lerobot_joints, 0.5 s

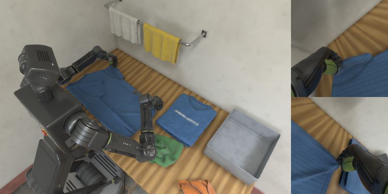R joints 37 38 -44 104 27 -76 45, 532 -199 860, 2 1 -100, 100 0 2, 0, tips 11 50 119, 18 56 125, 2 58 126, -13 50 122, -27 52 109. L joints 42 29 -23 78 30 -73 14, 622 295 874, -1 0 -100, -100 0 1, 0, tips 14 -48 121, 22 -58 126, 4 -54 124, -12 -50 122, -28 -52 110. Torso joints 433. Base. Camera -109 -690 1924, 48 43 -76, 66 -75 0
{"right_j1.pos": 37.0, "right_j2.pos": 38.5, "right_j3.pos": -43.9, "right_j4.pos": 104.5, "right_j5.pos": 26.8, "right_j6.pos": -76.1, "right_j7.pos": 44.6, "right_grip.pos": 0, "right_thumb_x.pos": 11.0, "right_thumb_y.pos": 50.5, "right_thumb_z.pos": 119.4, "right_index_x.pos": 18.3, "right_index_y.pos": 56.1, "right_index_z.pos": 125.2, "right_middle_x.pos": 2.3, "right_middle_y.pos": 57.6, "right_middle_z.pos": 125.7, "right_ring_x.pos": -12.7, "right_ring_y.pos": 49.9, "right_ring_z.pos": 121.8, "right_little_x.pos": -27.5, "right_little_y.pos": 51.8, "right_little_z.pos": 109.1, "left_j1.pos": 41.6, "left_j2.pos": 29.0, "left_j3.pos": -22.9, "left_j4.pos": 77.7, "left_j5.pos": 30.0, "left_j6.pos": -73.3, "left_j7.pos": 14.1, "left_grip.pos": 0, "left_thumb_x.pos": 14.0, "left_thumb_y.pos": -48.4, "left_thumb_z.pos": 120.7, "left_index_x.pos": 22.0, "left_index_y.pos": -58.1, "left_index_z.pos": 126.1, "left_middle_x.pos": 3.6, "left_middle_y.pos": -54.2, "left_middle_z.pos": 124.3, "left_ring_x.pos": -12.4, "left_ring_y.pos": -50.1, "left_ring_z.pos": 121.9, "left_little_x.pos": -27.8, "left_little_y.pos": -52.3, "left_little_z.pos": 109.5, "t1.pos": 433.0, "forward.pos": 0.0, "left.pos": 0.0, "turn_left.pos": 0.0}

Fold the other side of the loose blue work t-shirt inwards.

{"right_j1.pos": 36.4, "right_j2.pos": 39.3, "right_j3.pos": -43.5, "right_j4.pos": 106.4, "right_j5.pos": 26.5, "right_j6.pos": -76.3, "right_j7.pos": 45.2, "right_grip.pos": 0, "right_thumb_x.pos": 19.3, "right_thumb_y.pos": 73.2, "right_thumb_z.pos": 106.3, "right_index_x.pos": 19.9, "right_index_y.pos": 35.6, "right_index_z.pos": 115.9, "right_middle_x.pos": 4.4, "right_middle_y.pos": 45.9, "right_middle_z.pos": 120.1, "right_ring_x.pos": -12.7, "right_ring_y.pos": 49.8, "right_ring_z.pos": 121.8, "right_little_x.pos": -27.4, "right_little_y.pos": 51.7, "right_little_z.pos": 109.1, "left_j1.pos": 40.6, "left_j2.pos": 30.2, "left_j3.pos": -22.0, "left_j4.pos": 81.7, "left_j5.pos": 30.7, "left_j6.pos": -75.3, "left_j7.pos": 15.2, "left_grip.pos": 0, "left_thumb_x.pos": 19.5, "left_thumb_y.pos": -73.3, "left_thumb_z.pos": 106.1, "left_index_x.pos": 19.9, "left_index_y.pos": -35.6, "left_index_z.pos": 115.8, "left_middle_x.pos": 4.7, "left_middle_y.pos": -45.2, "left_middle_z.pos": 120.0, "left_ring_x.pos": -12.4, "left_ring_y.pos": -50.4, "left_ring_z.pos": 121.9, "left_little_x.pos": -27.8, "left_little_y.pos": -51.3, "left_little_z.pos": 109.5, "t1.pos": 433.0, "forward.pos": 0.0, "left.pos": 0.0, "turn_left.pos": 0.0}
